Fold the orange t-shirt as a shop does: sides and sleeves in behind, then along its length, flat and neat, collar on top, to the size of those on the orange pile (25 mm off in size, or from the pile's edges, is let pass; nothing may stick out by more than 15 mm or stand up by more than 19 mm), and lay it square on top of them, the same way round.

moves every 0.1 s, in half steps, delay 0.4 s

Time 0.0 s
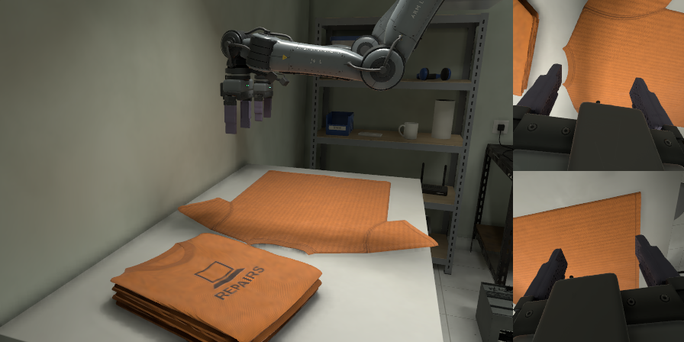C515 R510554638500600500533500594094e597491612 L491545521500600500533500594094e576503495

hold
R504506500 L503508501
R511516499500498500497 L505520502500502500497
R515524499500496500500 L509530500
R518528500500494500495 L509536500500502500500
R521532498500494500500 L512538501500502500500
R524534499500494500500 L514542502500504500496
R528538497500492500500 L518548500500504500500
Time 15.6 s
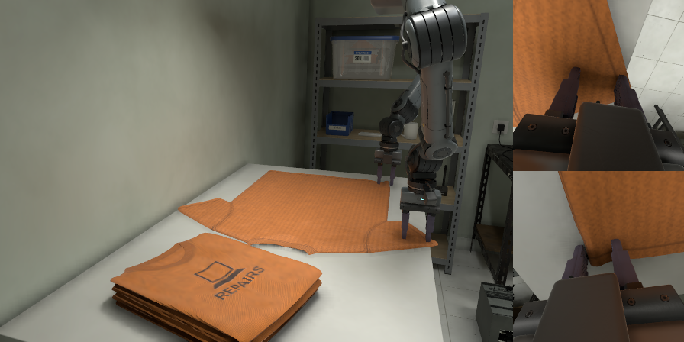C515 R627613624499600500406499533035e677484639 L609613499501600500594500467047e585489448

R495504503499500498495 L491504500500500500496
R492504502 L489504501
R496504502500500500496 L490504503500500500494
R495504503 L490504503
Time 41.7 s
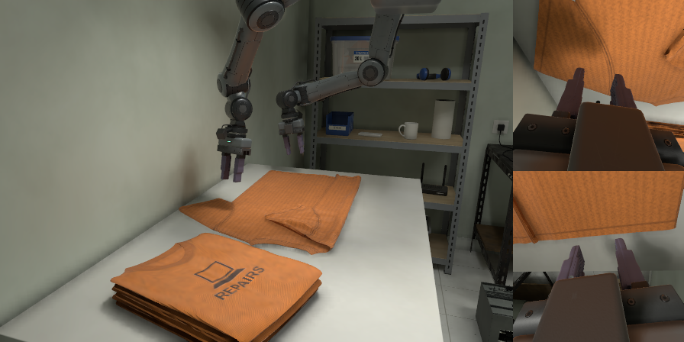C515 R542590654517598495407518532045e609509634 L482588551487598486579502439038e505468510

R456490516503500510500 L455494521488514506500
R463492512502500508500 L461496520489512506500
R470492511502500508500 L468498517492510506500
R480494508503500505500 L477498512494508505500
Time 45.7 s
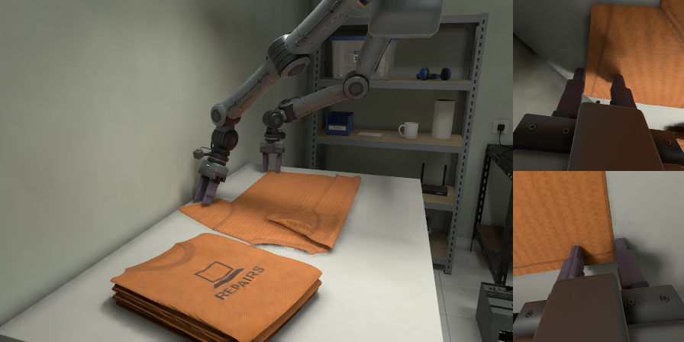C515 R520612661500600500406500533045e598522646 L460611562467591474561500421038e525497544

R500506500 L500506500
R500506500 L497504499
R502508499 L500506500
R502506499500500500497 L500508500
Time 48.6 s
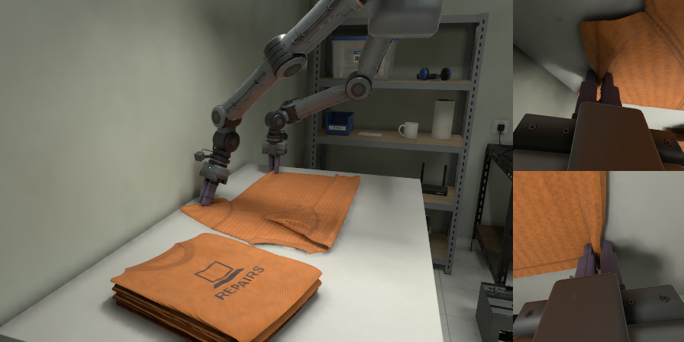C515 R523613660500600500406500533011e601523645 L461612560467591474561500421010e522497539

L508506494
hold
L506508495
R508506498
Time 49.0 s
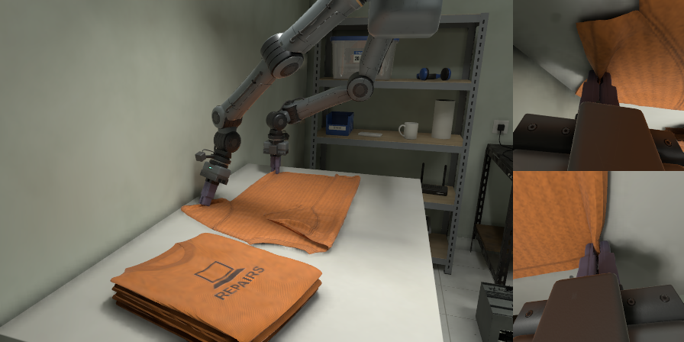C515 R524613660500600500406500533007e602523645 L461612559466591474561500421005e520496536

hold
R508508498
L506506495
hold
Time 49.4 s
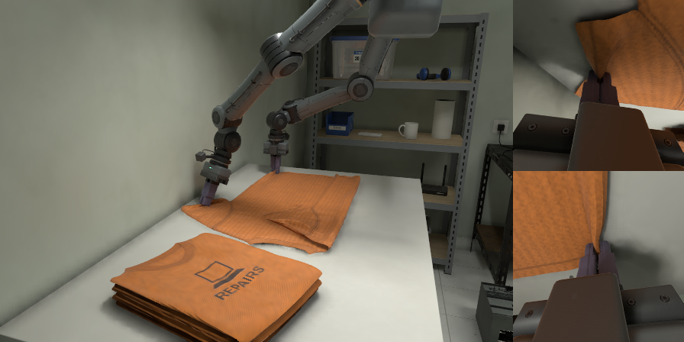C515 R524613660500600500406500533007e603523645 L462612559466591474561500421005e520496536

hold
R508506498
L506508495
hold
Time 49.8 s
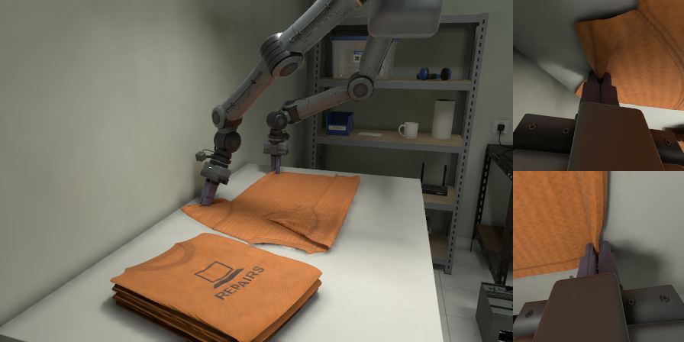C515 R524613660500600500406500533007e603523645 L462612559466591474561500421005e520496536

hold
hold
R507508496
L506506495
hold
hold
R507506496 L504508495
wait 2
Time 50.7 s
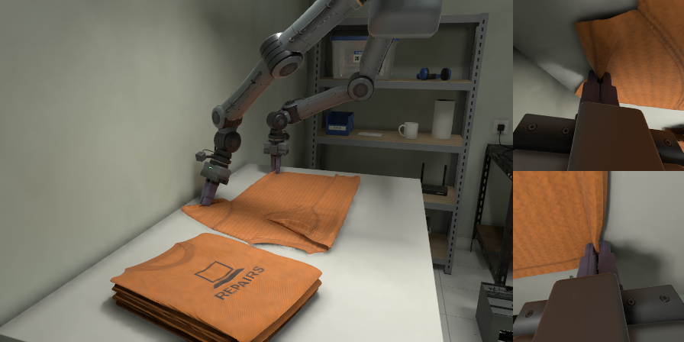C515 R524613660500600500406500533007e603523645 L462612559466591474561500421005e520496536

R506508499
L506506495
R505506497
hold
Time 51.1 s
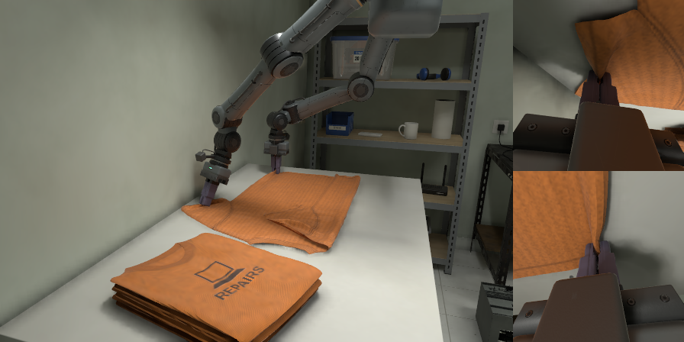C515 R524613660500600500406500533007e603523645 L462612559466591474561500421005e520496536

hold
hold
L505508497
hold
hold
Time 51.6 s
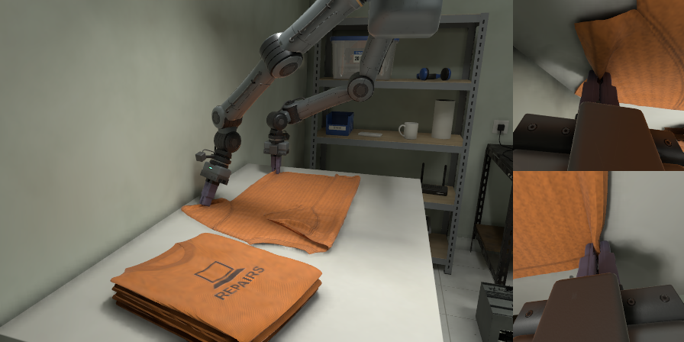C515 R524613660500600500406500533007e603523645 L462612559466591474561500421005e520496535

L505506497
hold
hold
hold
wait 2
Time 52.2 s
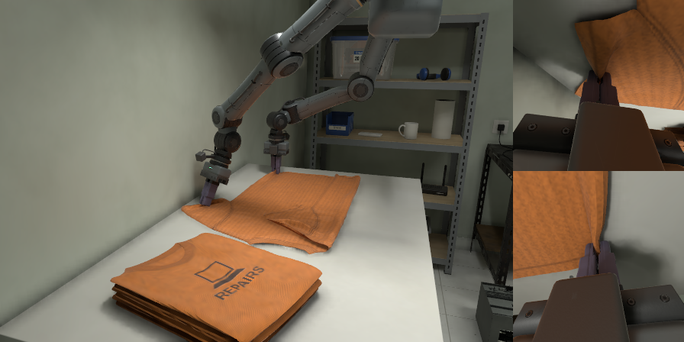C515 R524613660500600500406500533008e603523645 L462612559466591474561500421005e520496536

hold
hold
R506508499
hold
R506506499 L504508495
hold
L505506497
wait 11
Le498504492
Le496508479
Le498512470
Le501516468
Le503518467
Le505520466
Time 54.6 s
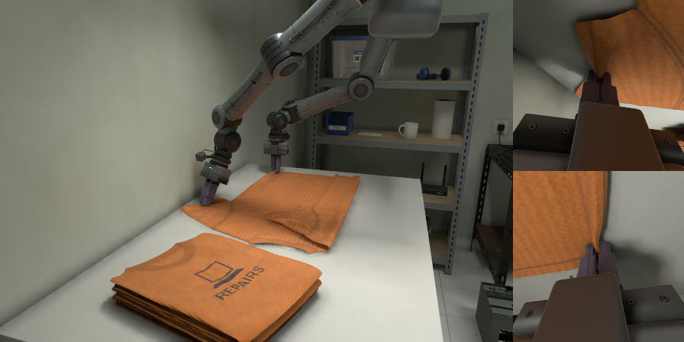C515 R524613660500600500406500533008e603523645 L462612559466591474561500421005e520497535

Le509522466
Le514524466
Le517526468
Le519526472
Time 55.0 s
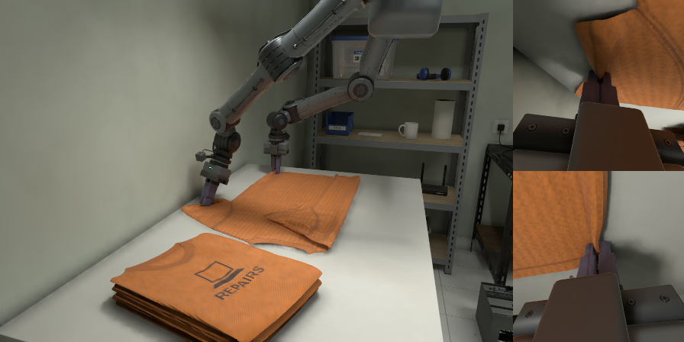C515 R524613660500600500406500533008e603523645 L462612559466591474561500421005e519499529

Le524526476
Le527526479
Le528526485
Le524520490
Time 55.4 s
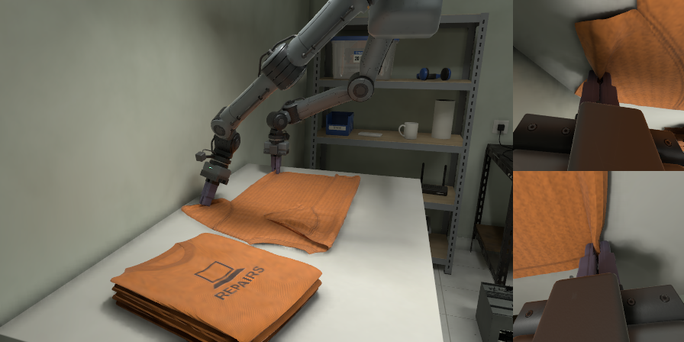C515 R524613660500600500406500533007e603523645 L462612559467591474561500421005e522504522

L505506497
hold
hold
hold
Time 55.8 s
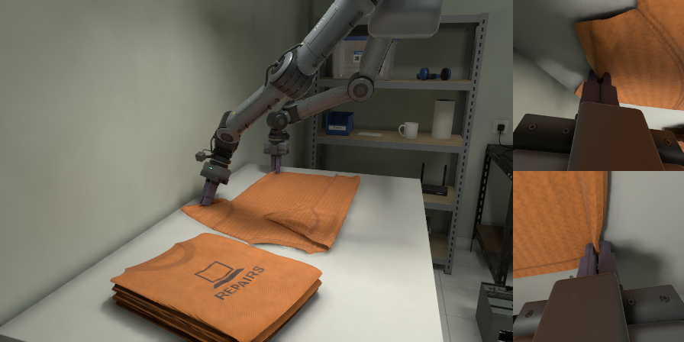C515 R524613660500600500406500533007e603523645 L462612559467591474562500421005e527510517

R505504497500498500500 L505500497
R505500497 L504492495503498501500
R506498499501500502500 L504486498503496501500
R504494498502500504500 L502482499503496501500
R503492501502500504500 L504480503504494503500
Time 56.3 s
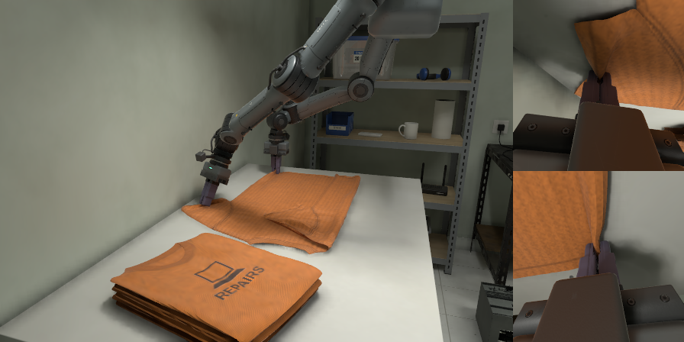C515 R524613660500600500406500533007e603523645 L462612559467591474561500421005e528511517

R501490502502500504495 L504478498504494503500
R502490499501500506500 L504474498504494503500
R502488499501500506500 L504472498504494503500
R504488498503500505500 L509472495504494503500
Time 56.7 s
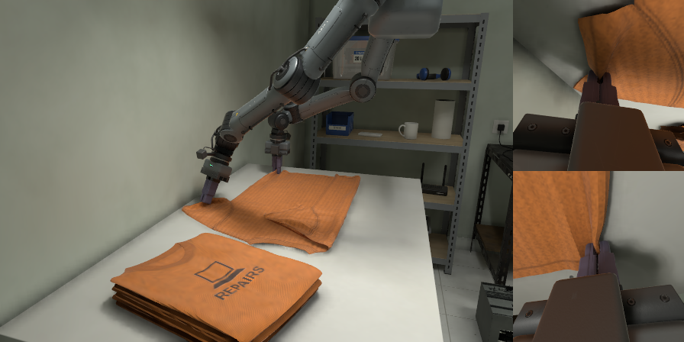C515 R525612660498600501406498533007e605524645 L463609558467591475563502422005e529512513

R504488498503500505500 L512472496505492504500
R505488497501500506500 L512470496505492504500
R506486499501500506500 L513468495506492503500
R506486499503500505500 L517468493506492503500
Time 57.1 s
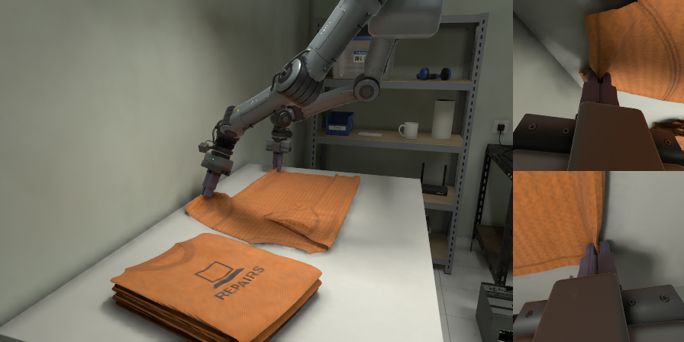C515 R525610660494600502406494533004e609524645 L463603558466591476567505426005e530513507

R507486496504500507500 L519468493505490504500
R510486497502500508500 L520466492505490504500
R511486499502500508500 L525466492505490504500
R512486496504500507500 L528468490505490506500
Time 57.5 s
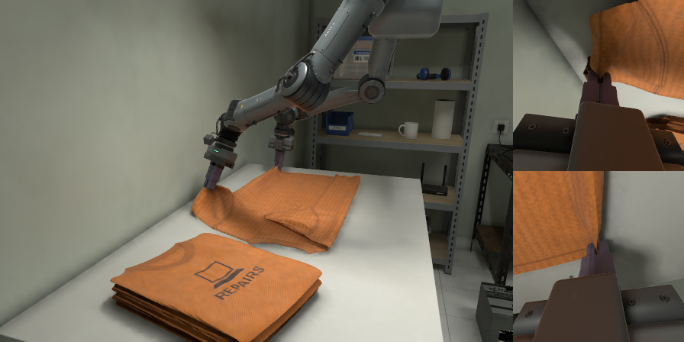C515 R526607659490599503406489533004e613525645 L466597557464591478571510430005e533515500

R513486495504500507500 L532470488507490505500
R513486495503500510500 L536470486507490505500
R515488494503500510500 L537470488505488506500
R518490495503500510500 L540472486505488506500
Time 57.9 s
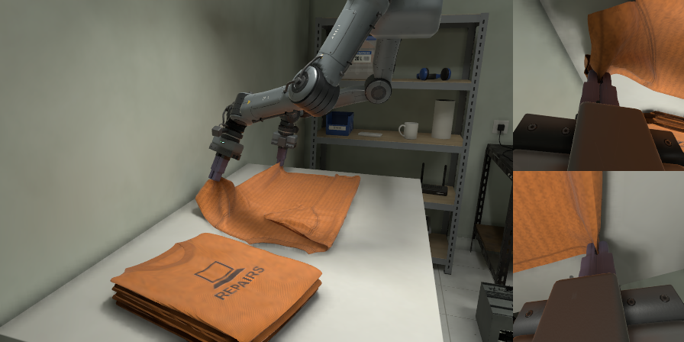C515 R528604659484599505407484532004e620525645 L471589555463590478575515436005e538517494

R517488493503500510500 L542476485505490506500
R519490493505500509500 L545478483505490506500
R519490493505500509500 L547480482505488506500
R520492494503500510500 L549484481505488506500
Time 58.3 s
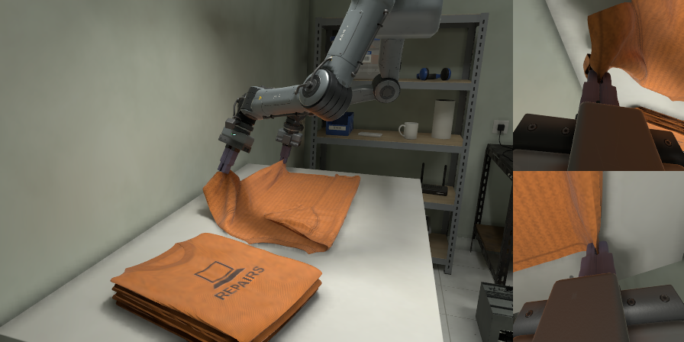C515 R532601658478597508408477532004e628524647 L479582553461590480579522443005e543519486

R521494493503500510500 L551486480505488506500
R520496492503500510500 L553490481505488506500
R520496492503500510500 L553494481506488508500
R521498493503500510500 L552498482506490508500
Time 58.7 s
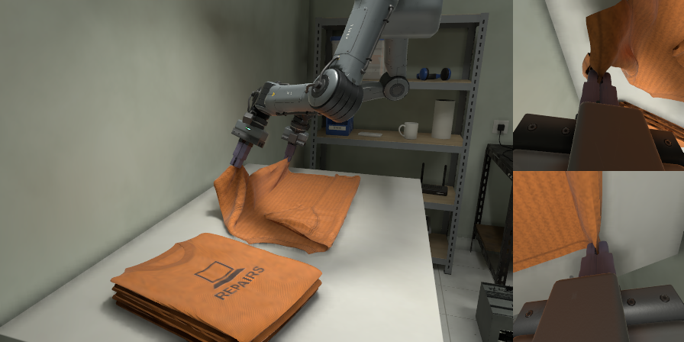C515 R536598656472595510410470531004e636521649 L489577549458589481582529451005e547518478

R521498493503500510500 L551500480505490506500
R520500492505500509500 L552504482505488506500
R519502493505500509500 L548506484505488506500
R512502496 L528504490
